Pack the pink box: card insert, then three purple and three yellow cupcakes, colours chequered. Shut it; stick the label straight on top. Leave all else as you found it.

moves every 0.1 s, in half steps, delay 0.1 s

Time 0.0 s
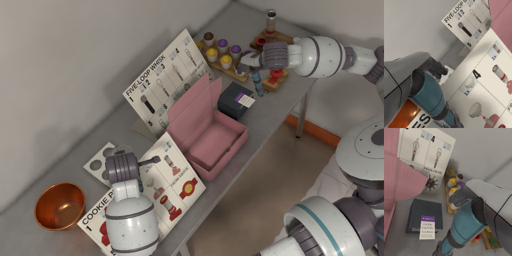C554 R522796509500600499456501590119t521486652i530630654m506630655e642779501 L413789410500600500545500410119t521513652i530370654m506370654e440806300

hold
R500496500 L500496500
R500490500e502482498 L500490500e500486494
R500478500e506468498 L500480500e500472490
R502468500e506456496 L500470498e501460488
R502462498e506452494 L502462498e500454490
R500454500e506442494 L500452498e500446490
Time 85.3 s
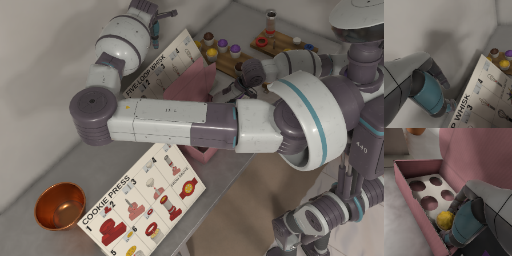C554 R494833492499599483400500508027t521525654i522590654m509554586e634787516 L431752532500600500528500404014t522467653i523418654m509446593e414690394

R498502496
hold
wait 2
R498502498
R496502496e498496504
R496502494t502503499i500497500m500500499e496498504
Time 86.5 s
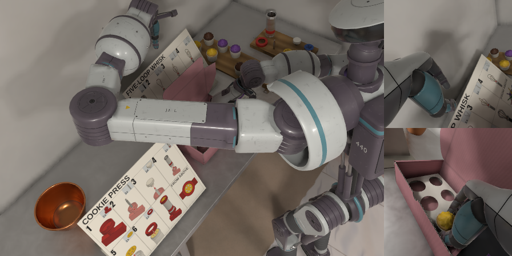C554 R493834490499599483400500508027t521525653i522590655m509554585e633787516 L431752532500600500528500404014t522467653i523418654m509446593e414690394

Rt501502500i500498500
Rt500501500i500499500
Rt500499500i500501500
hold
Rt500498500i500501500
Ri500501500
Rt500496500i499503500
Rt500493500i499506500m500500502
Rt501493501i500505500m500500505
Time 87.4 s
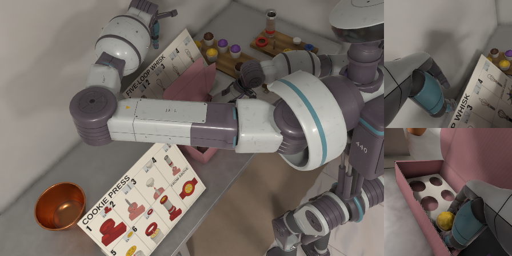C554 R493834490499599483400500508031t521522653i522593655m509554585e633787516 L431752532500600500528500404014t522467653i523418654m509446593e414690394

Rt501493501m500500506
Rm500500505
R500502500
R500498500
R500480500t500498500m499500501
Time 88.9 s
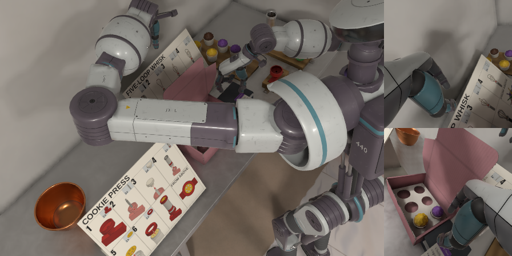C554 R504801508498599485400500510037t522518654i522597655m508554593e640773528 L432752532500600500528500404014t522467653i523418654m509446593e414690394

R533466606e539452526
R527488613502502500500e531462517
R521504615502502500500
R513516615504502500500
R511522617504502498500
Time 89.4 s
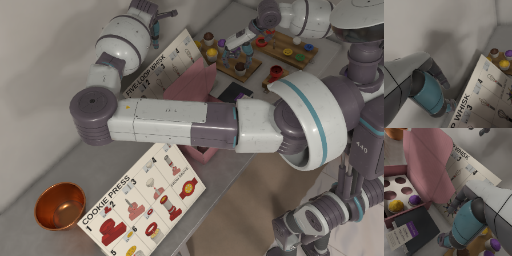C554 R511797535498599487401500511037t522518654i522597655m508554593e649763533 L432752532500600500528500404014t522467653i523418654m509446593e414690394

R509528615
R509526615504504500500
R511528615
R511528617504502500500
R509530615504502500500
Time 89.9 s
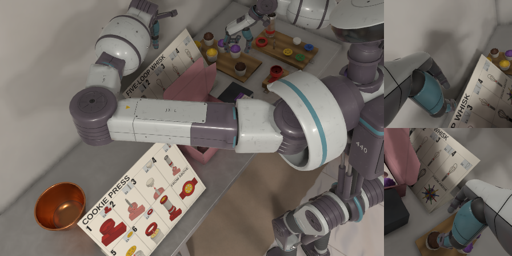C554 R513803564499599489401500513037t522518654i522597655m508554593e648760535 L431752532500600500528500404014t522467653i523418654m509446593e414690394

R503532612506502500500
R499538602e461492510
R496540590504502498500
R493534568504504498500
R494524546
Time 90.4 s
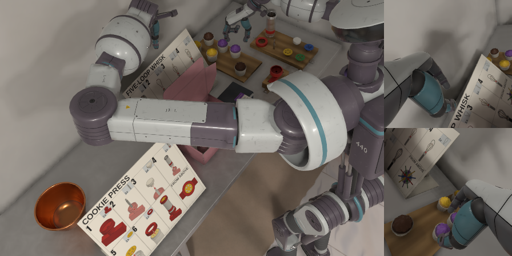C554 R513812590499600491401500514037t522518654i522597655m508554593e639758537 L431752532500600500528500404014t522467653i523418654m509446593e414690394

R495514522
R500506508
hold
hold
hold
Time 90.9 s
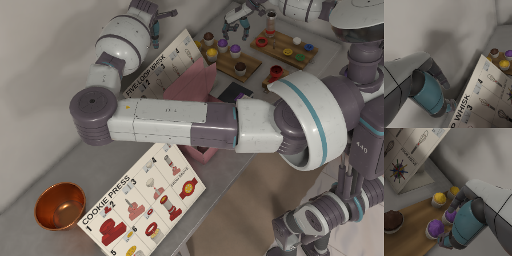C554 R513815594499600493401500515037t522518654i522597655m508554593e635758538 L432752532500600500528500404014t522467653i523418654m509446593e414690394

hold
R498522496t500498500i500502500
R498544494t500495500i500506500
R498566490t500494500
R498566494
R498558496
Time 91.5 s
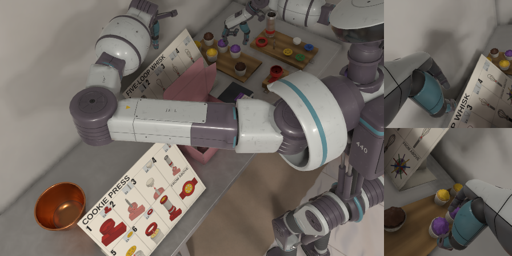C554 R513822593499600493401501515043t522515654i522602655m508554593e634762536 L432753532500600500528500404014t522467653i523418654m509446593e414690394

R500546498
R500524502
hold
hold
R500502498
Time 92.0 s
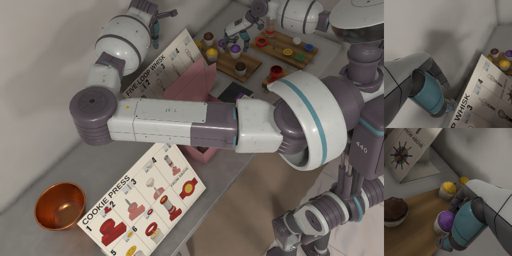C554 R512831593499600493401500515046t522513654i522603655m508554593e632765534 L431752532500600500528500404014t522467653i523418654m509446593e414690394

hold
hold
Rt500503500i500499500
Rt500506500i500495500
hold
Rt500505500i500495500
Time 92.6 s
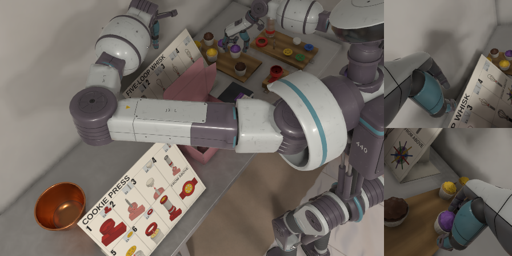C554 R512832593499600493401500515043t522515654i522601655m508554593e632765534 L431752532500600500528500404014t522467653i523418654m509446593e414690394

Rt500504500i500495500
Ri500495500
Rt500504500i500495500
Rt500504500i500495500
Rt500504500i500495500
Rt500501500i500498500
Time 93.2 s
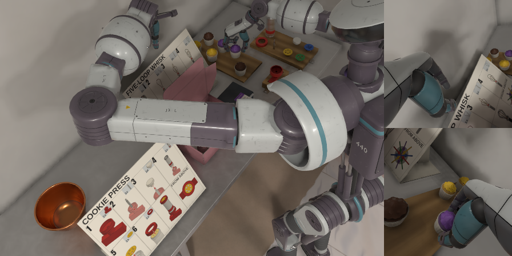C554 R512832593499600493401500515031t522522654i522593655m508554593e632765534 L431752532500600500528500404014t522467653i523418654m509446593e414690394

R500496500t500501499i500498499m500500498
R500478500m501500497
R500454496t500504499i500496499m501500497e515480513
R495436472500498500500i500497500m500500497e525476513
R491432444
R486434417500496500500
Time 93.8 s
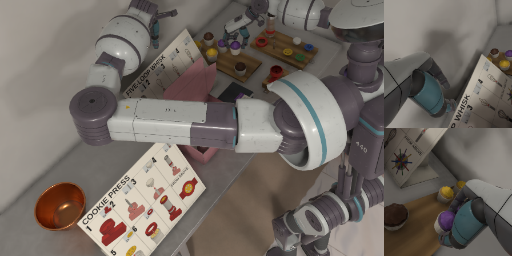C554 R512824591499600493401500515030t521523653i522591654m509554589e635762535 L431752532500600500528500404014t522467653i523418654m509446593e414690394

R484436403500494500500
R483440395
R483442395498496500500
R487446393498494500500
R493450390498494500500
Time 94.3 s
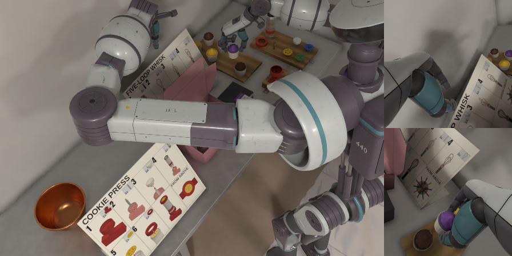C554 R508808568499600494401500512029t521523653i522591655m508554588e642761535 L431752532500600500528500404014t522467653i523418654m509446593e414690394

R503460386498494500500e522498497
R511468384498494500500e524500495
R511480382498492500500e520506493
R506492380498492500500
R491506381498492500500
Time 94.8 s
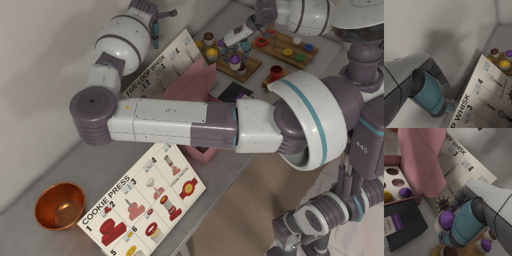C554 R509799539499600494400500507029t521524653i522591655m508554588e648761534 L432752532500600500528500404014t522467653i523418654m509446593e414690394

R473514387498492500500
R455524390498492498500
R447532395498492498500
R441536399498492500500
R442536401500492502500
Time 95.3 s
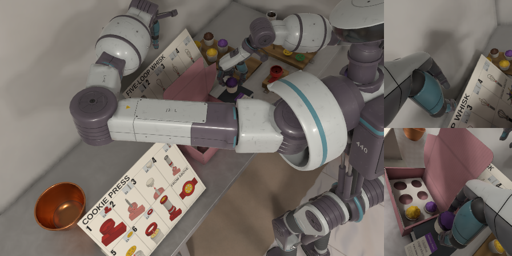C554 R502803511500600493400500500029t521524653i522591655m508554588e639770530 L431752532500600500528500404014t522467653i523418654m509446593e414690394

R443534399500492500500
R445534399500492500500
R444532405500492500500e431530471
R452532414500494502500e441528471
R461522434500496502500
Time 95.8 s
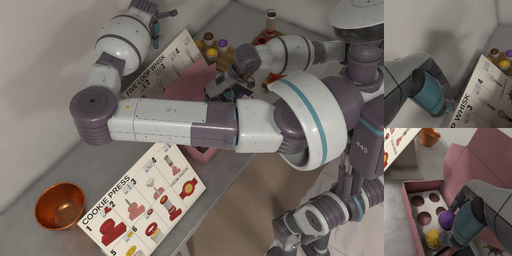C554 R488812486501600493400501493028t521524653i522591655m508554588e621779523 L432752532500600500528500404014t522467653i523418654m509446593e414690394

R476518453
R487506477500498500500
hold
hold
R500500500500500502500
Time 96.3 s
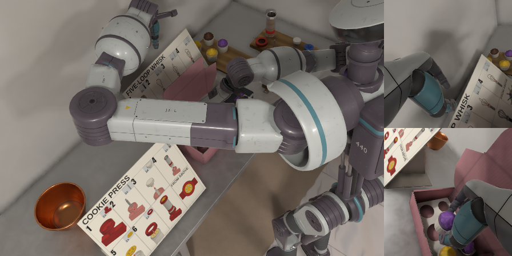C554 R482815475501600493400501491028t521524653i522591655m508554588e614782519 L431752532500600500528500404014t522467653i523418654m509446593e414690394

hold
hold
R500516500
R502534500
R502552500500502500500
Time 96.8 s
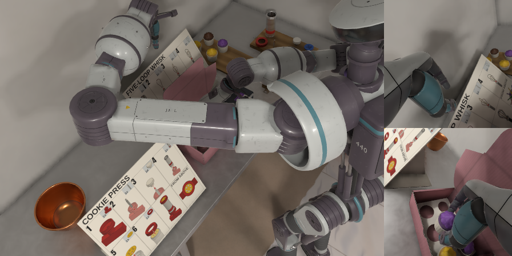C554 R482816475500600493400500491028t521524653i522591655m508554588e614783519 L431752532500600500528500404014t522467653i523418654m509446593e414690394

R500554500
R500550500
R500540500
R500530500
R500526500
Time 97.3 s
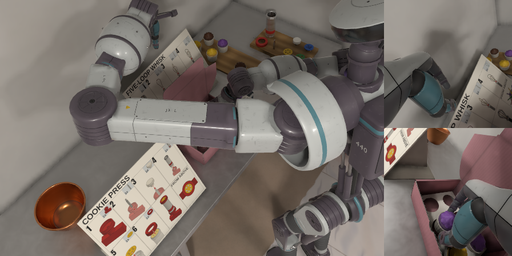C554 R482828475500600493400500492028t521524653i522591655m508554588e617787515 L431752532500600500528500404014t522467653i523418654m509446593e414690394

R500522500
R500520500
R500512500
hold
hold
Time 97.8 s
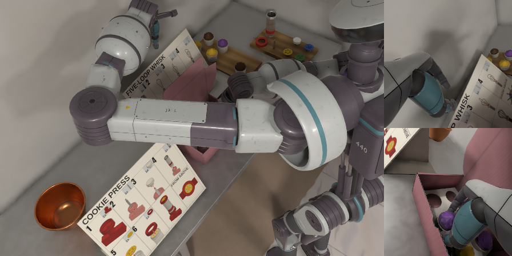C554 R482834475500600493400500491028t521524653i522591655m508554588e618789514 L431752532500600500528500404014t522467653i523418654m509446593e414690394

Rt500501500
Ri500499500
Rt500499500i500501500
hold
Rt500498500i500501500
Ri500501500
Rt500496500i500503500
Rt500494500i499505500m500500502
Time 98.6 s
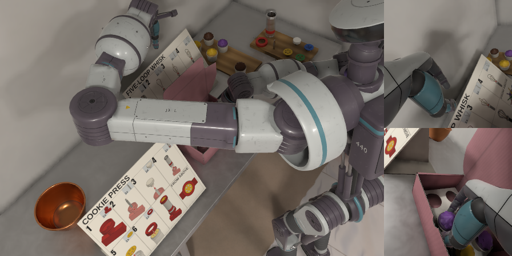C554 R482834475500600493400500492031t521522653i522592655m508554588e618789513 L431752532500600500528500404014t522467653i523418654m509446593e414690394

Rm500500503
Rt500498500i500503500m500500504
hold
hold
R500496500m500500501
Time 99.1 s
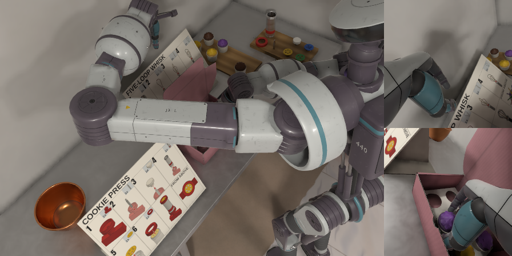C554 R482834475500600493400500492038t521517653i522598655m508554592e618789513 L431752532500600500528500404014t522467653i523418654m509446593e414690394

R500480500
R500458500
R500440500
R504434504e491472526
R519434525502502498500
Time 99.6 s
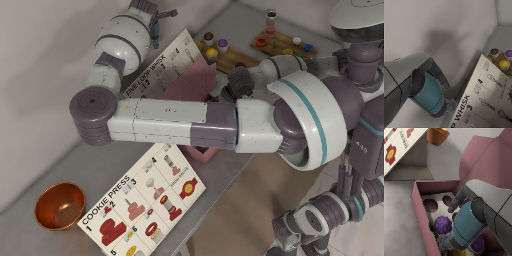C554 R482826475500600493400499492038t521518653i522598655m508554593e617787515 L431752532500600500528500404014t522467653i523418654m509446593e414690394

R538436548504502498500
R555446569504504498500
R563450577506504500500
R566452583506506500500
R564452583506506498500
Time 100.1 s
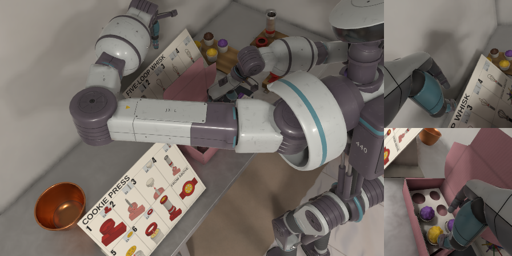C554 R493810490500600497400500494038t521518653i522598655m508554593e626779524 L432753532500600500528500404014t522467653i523418654m509446593e414690394

R562456585506506498500
R558458587506504498500
R552460592506506498500
R541466600506506498500
R529476605508506498500e537456522
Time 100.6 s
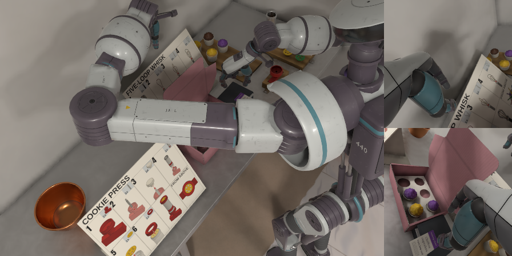C554 R508799512500600503400500500038t521518653i522598655m508554593e643768531 L431752532500600500528500404014t522467653i523418654m509446593e414690394

R517482611508506498500e525460521
R501492612508506498500e509468518
R489500614506506498500
R479508611506506500500
R471512611508506500500
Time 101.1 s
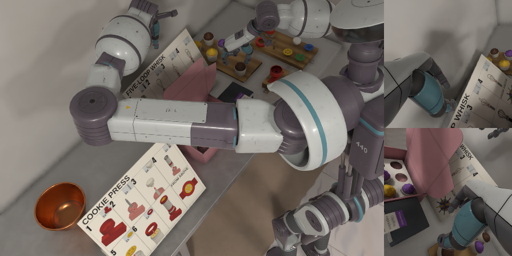C554 R509797540502600508400501505038t521518653i522598655m508554593e648759536 L432752532500600500528500404014t522467653i523418654m509446593e414690394

R465518605508506500500
R459520604508506500500
R453528602508506500500
R449534598510506500500
R446538594510506500500e434496505
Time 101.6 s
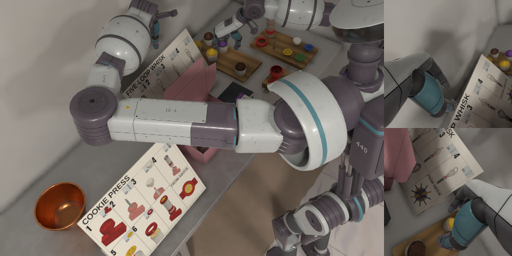C554 R500802567503599513400501509038t521518653i522598655m508554593e637758538 L432752532500600500528500404014t522467653i523418654m509446593e414690394

R444538590510506500500e430494503
R442540579508506502500e426498499
R447540568508506502500
R458534550
R468524533506502500500
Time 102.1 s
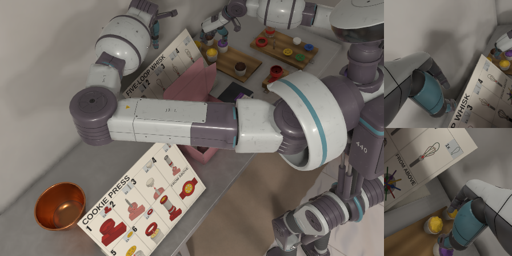C554 R487812588503598518401500514038t521518653i522598655m508554593e619757538 L431753532500600500528500404014t522467653i523418654m509446593e414690394

R483514515
R494506504
hold
hold
hold
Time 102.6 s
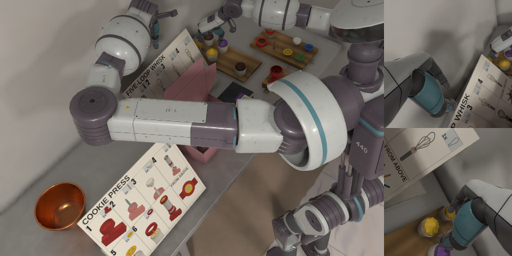C554 R484814591503598520401500515038t521518653i522598655m508554593e614757537 L432752532500600500528500404014t522467653i523418654m509446593e415690394

hold
hold
R498500500
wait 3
R500504498500508500500t500498500i500502500
R500506496500514500500t500495500i500505500
R500510494500522500500
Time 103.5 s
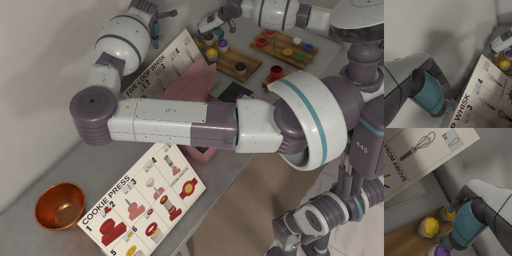C554 R484814591504598521401500517038t521517653i522598655m508554593e613757537 L431752532500600500528500404014t522467653i523418654m509446593e415690394

R500512494500528500500
R500516492500532500500
R500520494500534500500i500501500
R500530494502528500500
R500540496502520500500
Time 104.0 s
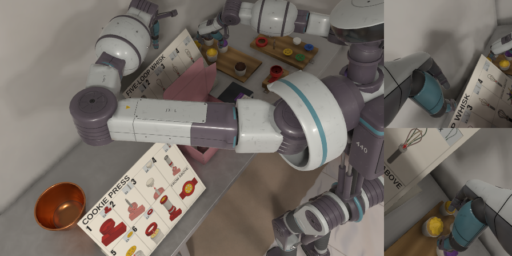C554 R484818589508598518408500540045t521513653i522603655m508554593e612762535 L431752532500600500528500404014t522467653i523418654m509446593e414690394

R500546498e494516490
R500546500500504500500
R500542500
R500536498
R500520500
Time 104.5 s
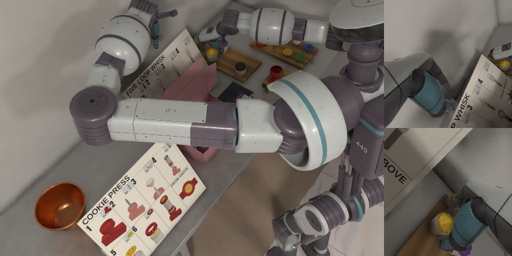C554 R484828589510598518412500548046t521513653i522603655m508554593e610766531 L431752532500600500528500404014t522467653i523418654m509446593e414690394

hold
hold
hold
hold
Rt500505500i500497500
Rt500506500i500495500
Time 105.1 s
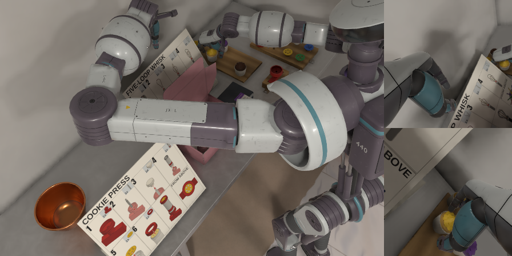C554 R484831589510598518412500548046t521513653i522603655m508554593e610767531 L431752532500600500528500404014t522467653i523418654m509446593e414690394

hold
Rt500505500i500495500
Ri500495500
Rt500503500i500495500
Rt500503500i500495500
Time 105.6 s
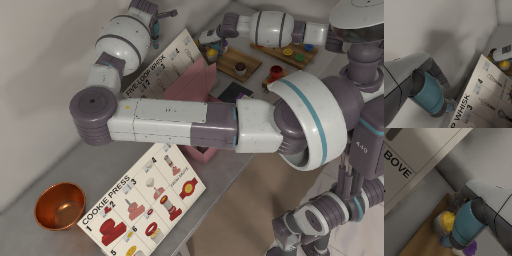C554 R484831589510598518412500548034t521520653i522596655m508554593e610767531 L431752532500600500528500404014t522467653i523418654m509446593e414690394

Rt500503500i500495500
Rt500504500i500495500
Rt500499500i500499500
Rt500501500i500498500m500500498
Rt500502500i500497500m500500497
R500490500m500500497
R500468500t500503500m500500497
